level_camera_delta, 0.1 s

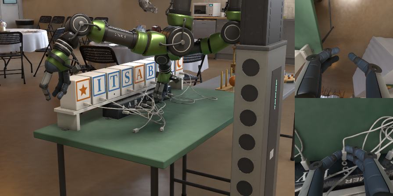R 60 492 1988, -19 98 -5, -45 -13 -88, 6, tips 0 -12 144, 12 11 146, -12 12 147. L -308 306 1310, -22 97 14, -53 1 -85, 21, tips 0 19 146, 12 -19 146, -12 -19 146. Base. Camera 1328, 0 24 97, 100 1 0

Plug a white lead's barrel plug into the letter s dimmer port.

R494500503500500500494t500514494i500489495m500488495 L500500500t500501500i500499500m500500500 B500500500
